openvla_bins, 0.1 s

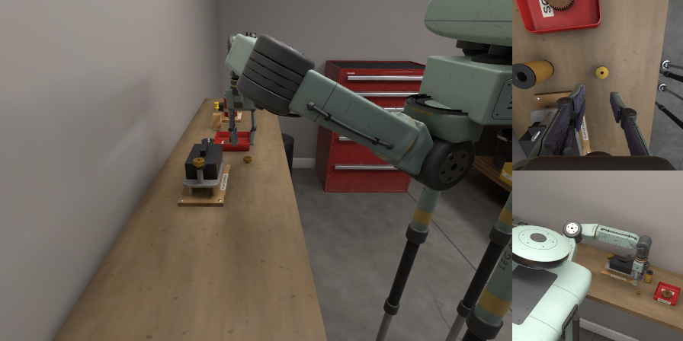R -38 -95 872, 0 89 45, 100 5 -9, 39. Base. Camera 406, 1 -89 -46

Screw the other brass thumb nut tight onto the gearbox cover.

130 135 137 127 102 115 82 128 128 128
